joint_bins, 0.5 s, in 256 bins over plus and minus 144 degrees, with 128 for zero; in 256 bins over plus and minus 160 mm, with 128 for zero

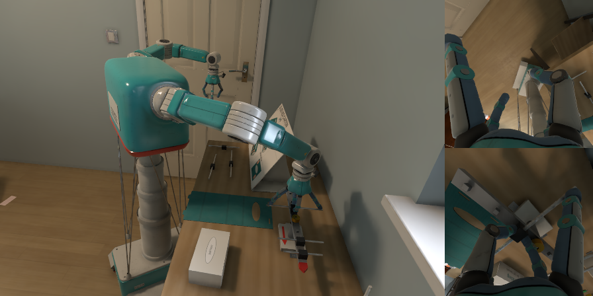R joints 56 99 -85 95 101 -58 130, 354 -585 114, 0 0 -100, -56 -83 0, 13, tips 0 -13 122, 88 0 116, 0 13 123, -85 0 117. L joints 78 68 -74 98 -86 85 18, 479 316 219, -1 0 -100, 88 -47 -1, 54, tips 0 34 123, 96 0 109, 0 -34 123, -95 0 110. Torso joints 462. Base. Camera -282 -1145 780, 44 76 -49, 88 -48 5

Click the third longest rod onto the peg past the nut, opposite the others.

127 127 128 127 128 129 128 1 128 128 128 128 128 128 128 128 128 128 128 128 128 128 128 128 128 128 128 109 128 128 128 128 128 128 128 128 128 128 128 128 128 128 128 128
